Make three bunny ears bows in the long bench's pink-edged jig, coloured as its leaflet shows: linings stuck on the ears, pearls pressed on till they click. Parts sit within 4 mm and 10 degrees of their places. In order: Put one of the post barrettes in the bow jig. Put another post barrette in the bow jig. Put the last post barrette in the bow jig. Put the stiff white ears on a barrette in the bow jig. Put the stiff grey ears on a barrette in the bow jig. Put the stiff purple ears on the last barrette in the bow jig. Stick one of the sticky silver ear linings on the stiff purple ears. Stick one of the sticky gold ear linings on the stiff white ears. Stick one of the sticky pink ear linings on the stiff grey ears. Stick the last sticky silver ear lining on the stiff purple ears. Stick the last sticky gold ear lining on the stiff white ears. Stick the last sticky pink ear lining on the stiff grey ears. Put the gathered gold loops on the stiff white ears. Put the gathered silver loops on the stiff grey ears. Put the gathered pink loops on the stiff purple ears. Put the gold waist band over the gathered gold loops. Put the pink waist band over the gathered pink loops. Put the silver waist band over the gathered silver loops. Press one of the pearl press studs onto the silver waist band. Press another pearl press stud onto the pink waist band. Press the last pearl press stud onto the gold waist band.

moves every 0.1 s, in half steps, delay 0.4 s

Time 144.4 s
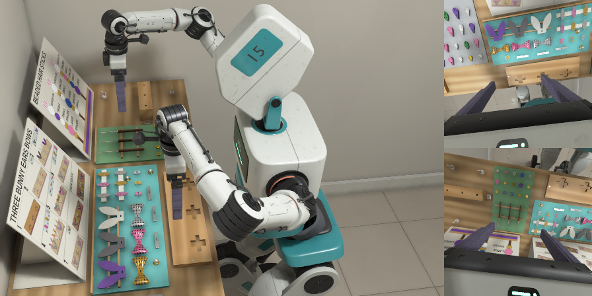C540 R427751605500600500516500401128e487702646 L478756499500600500484500599128e515702435

hold
R500496500 L500496500
R500486500e500486500 L500486500e500486500
R500472500e500470500 L500472500e500470500
R500460500e500460500 L500460500e500460500
R500450500e500456497 L500452500e501456501
R500450500e500456497 L500452500e501456501
R500454500e500458500 L500454500e500458500
R500460500e500458500 L500458500e500460500
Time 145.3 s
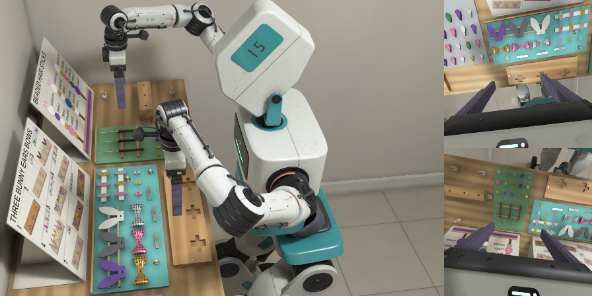C540 R427746605500600500516500401128e487699645 L478752499500600500484500599128e515698435

R500462500e500460500 L500460500e500460500
R500462500e500462500 L500462500e500460500
R500462500e500462500 L500462500e500462500
R500464500e500462500 L500464500e500462500
R500460500e500462500 L500462500e500462500
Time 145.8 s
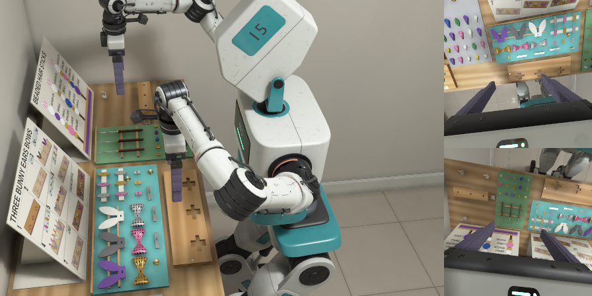C540 R427733605500600500516500401128e487687645 L477739499500600500484500599128e515686436

R500462500e500462500 L500462500e499462499
R500464500e499462501 L500464500e499462499
R500470500e500462503 L500470500e500462497
R500482500e500472503 L500480500e500472497
R500494500
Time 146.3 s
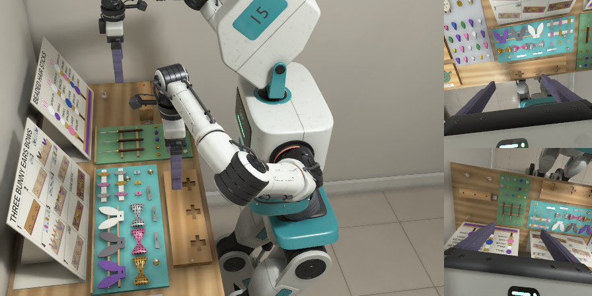C540 R427722605500600500516500401128e487676645 L477728499500600500484500599128e516676436

L500500500
hold
hold
hold
B494500494
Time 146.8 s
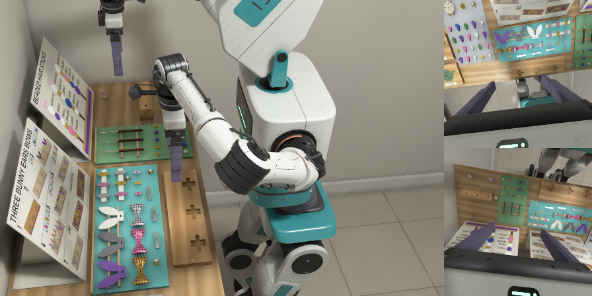C540 R427717605500600500516500401128e487668646 L478723499500600500484500599128e515668435

B483500483
B469501469
R507496504 B456502457
L503498503 B447502448
B442503443
R501498501 B441503441
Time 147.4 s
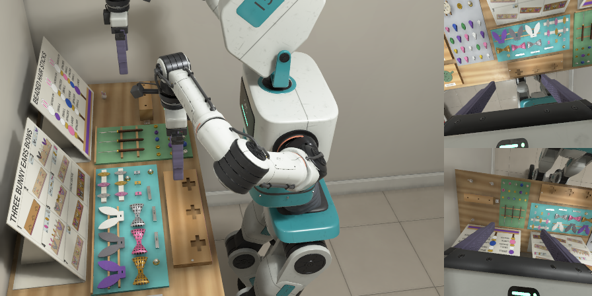C540 R437717612500600500511500401128e499668650 L482723504501600500489500599128e517668438

B443503443
B449503449
B458502458
B470501470
B483500483
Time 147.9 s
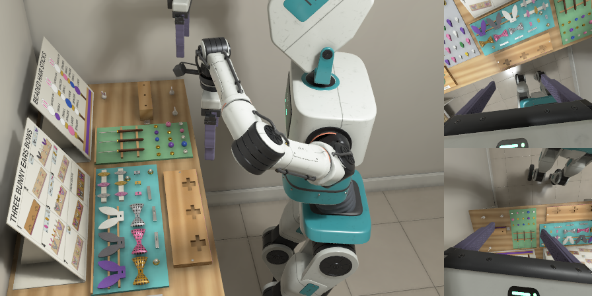C540 R480717636500600500492500400128e543668661 L503723521500600500508500600128e524668449

R493502499 L497502497 B495500496
B502500508
B503500517
B503500526
R501500499 B503500534
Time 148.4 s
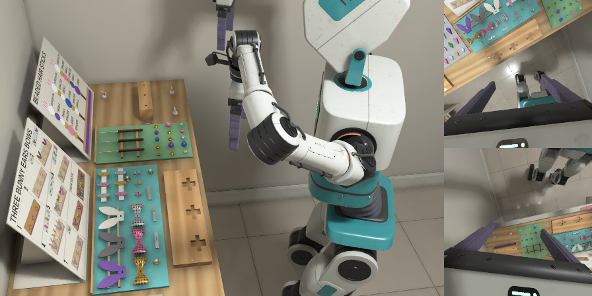C540 R509717646499600500480500402128e580668663 L519723529500600500520500598128e531668456

B503500542
R497500497 L499500499 B504500549
B505500556
B506501562
B506501568
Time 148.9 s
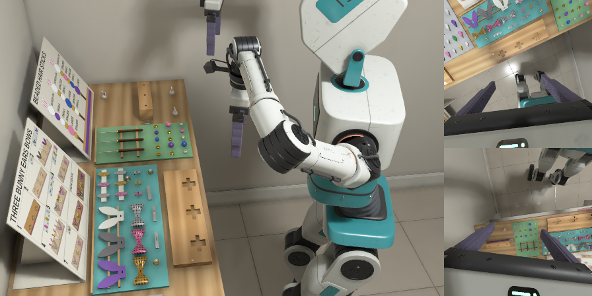C540 R496717635500600500491500400128e565668659 L519723520500600500509500600128e539668448

L500500497 B507501572
B507500576
B508500578
B508500580
R500500497 B508501580
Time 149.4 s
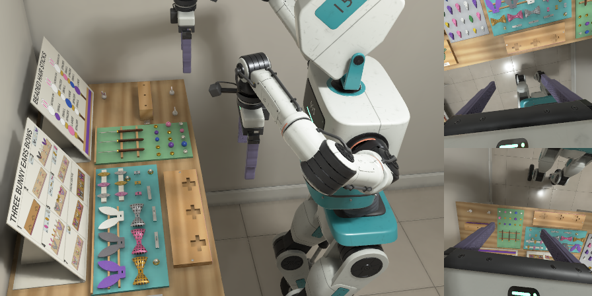C540 R477717608500600500513500401128e541668649 L524723501500600500487500599128e556668437

B507501579
B507501577
B507500575
B507500571
R499500501 B507500567
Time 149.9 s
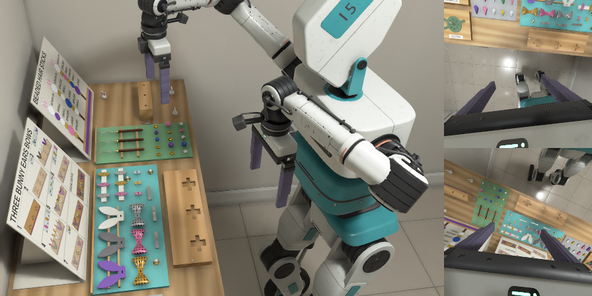C540 R460717565500600500542500409128e509668624 L537723477500600500458500591128e587668426

B506501561
B505501555
R501500501 B504500548
R500500503 L499500501 B504500540
B503500531
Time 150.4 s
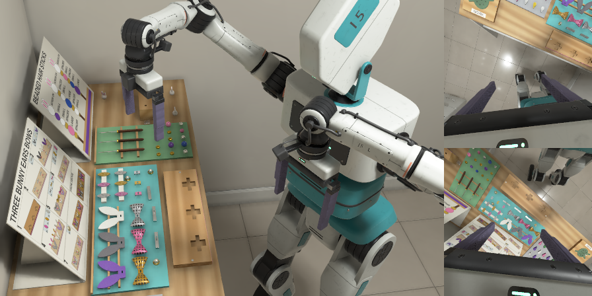C540 R456717524500600500565500424128e488668593 L554723460500600500435500576128e617668425

R499500501 B502500523
B502500515
R500500503 L499500501
hold
R499500501
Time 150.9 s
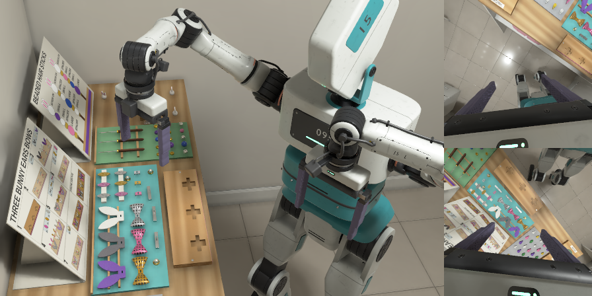C540 R459717500500600500576500435128e479668571 L566723452500600500424500565128e636668428

hold
hold
hold
hold
R501516501500514500460
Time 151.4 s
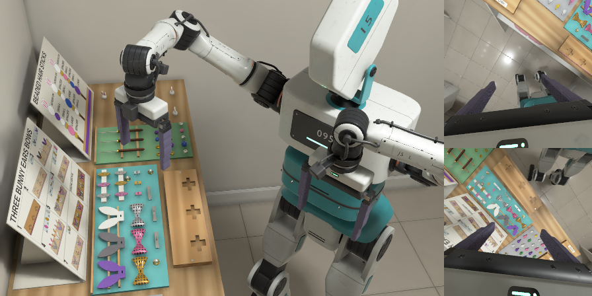C540 R460717498500600500577500437128e478668568 L567723452500600500423500563128e638668429

R500532503500528500460
R500542503500532500460
R502544504500534500500
R502544504500536500500
R502542504500536500460
R502542504500536500460
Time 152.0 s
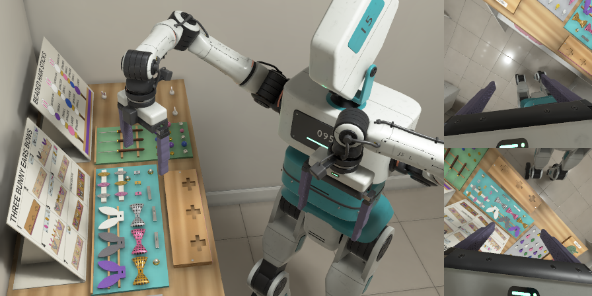C540 R460721498500600500568500427128e477669569 L568723452500600500423500563128e638668429

R502544504499536499460
R502544504499536499460e487522507
R501542501500536500460e485528507
R501542501500536500462e485530505
R502544504500536500500
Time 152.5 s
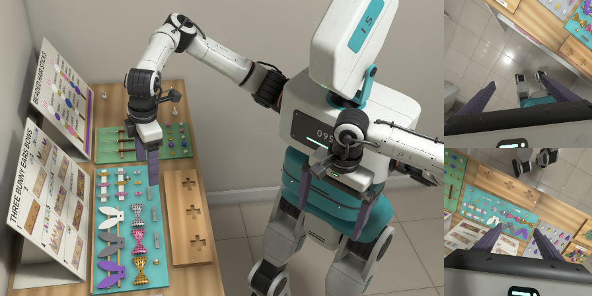C540 R460734499500600500539500408087e475672572 L568723452500600500423500563128e638668429

R502544504500536500500
R502542504500536500500e489526506
R502542504500536500500
R500544503500536500500
R500544503500536500500
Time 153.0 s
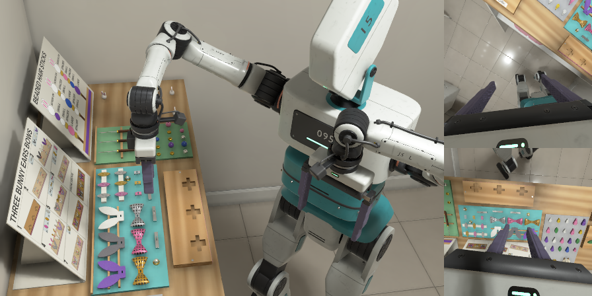C540 R461746500500600500505500400044e472679574 L568723452500600500423500563128e638668429

R502542504499536499500e492522506
R502544504499536499500e489532509
R502544504499536501500e492526506
R502542504499536501500e496514502
R502542504500536500500
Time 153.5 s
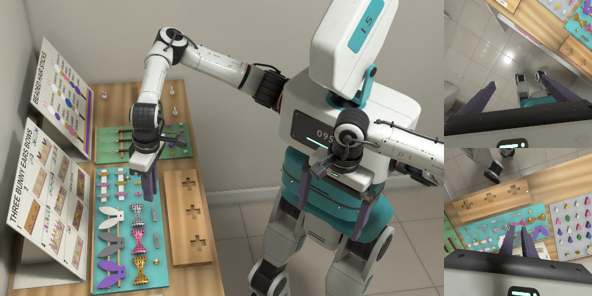C540 R461759501500600500467500406018e469686576 L568723452500600500423500563128e638668429

R500542503500536500500
R500544503500536500500e493526502
R502544504500536500500e493528502
R502544504500536500500
R501542501500536500500
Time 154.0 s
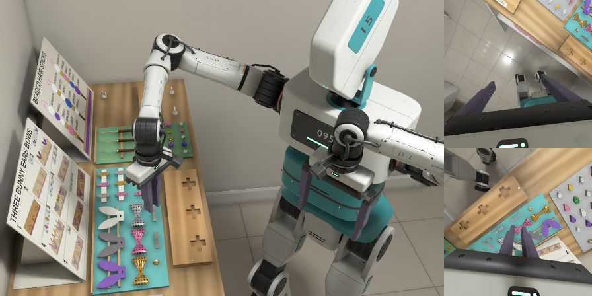C540 R461770502500600500439500421018e468690576 L568723452500600500423500563128e638668429

R502542504500536500500
R502542504499536501500
R502544504499536501500e494528503
R500544503500536500500
R500542503499534499500
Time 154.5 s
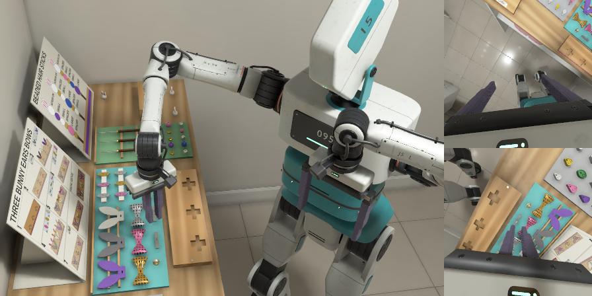C540 R462782503500600500416500446018e466695576 L568723452500600500423500563128e638668429

R501538501499526499500
R502534504500518500500
R500524503
R500514500499502501500
hold
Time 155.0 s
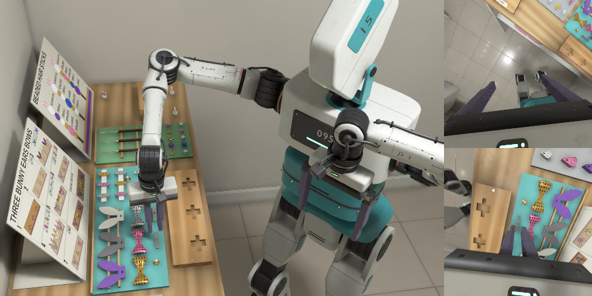C540 R462794504500600500403500477018e465701575 L568723452500600500423500563128e638668429

R500502500500500500500
R500500500
hold
R500502500
R503514500
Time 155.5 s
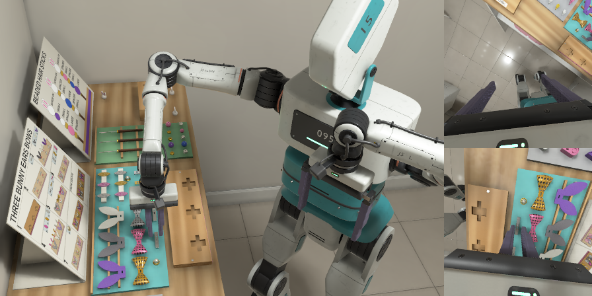C540 R462799504500600500401500483018e465703574 L568723452500600500423500563128e638668429

R503526500
R503528500
R500522500
R500512500
hold
hold
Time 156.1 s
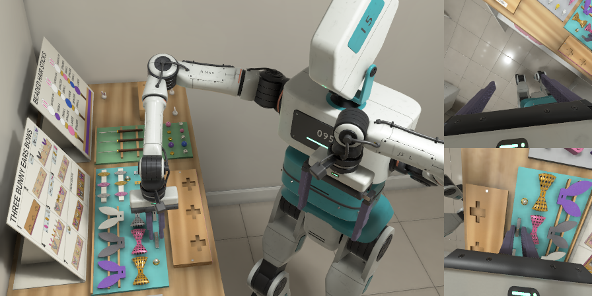C540 R463802504500600500401500483018e464704573 L568723452500600500423500563128e638668429

R500500500500500500482
hold
hold
hold
hold
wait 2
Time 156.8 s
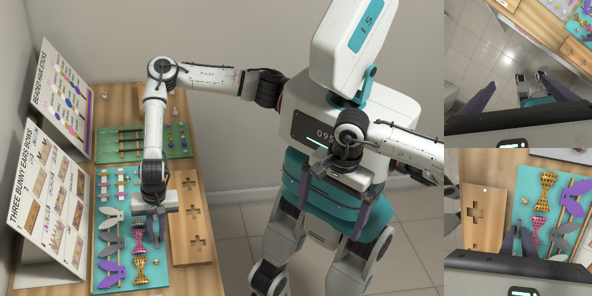C540 R463805504500600500401500483018e464706573 L568723452500600500423500563128e638668429

hold
R500478500
R508458500
R537452499
R568460496
R589476494e502478483
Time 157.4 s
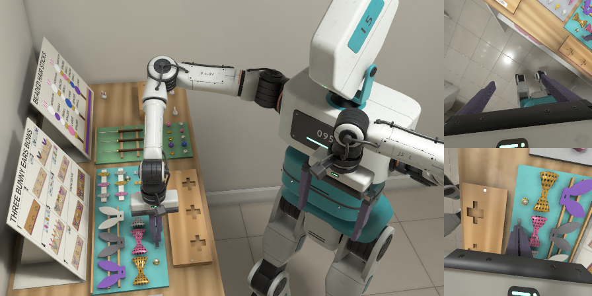C540 R463805504500600500401500483002e464706573 L568723452500600500423500563128e638668429

R597494494
R592506494
R579514495
R551522496
R524526498
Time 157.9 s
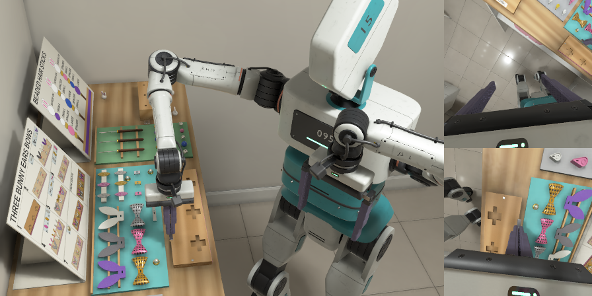C540 R476794503499600500401499483002e465701573 L568723452500600500423500563128e638668429

R508522500
R503514500
R500506500
hold
hold
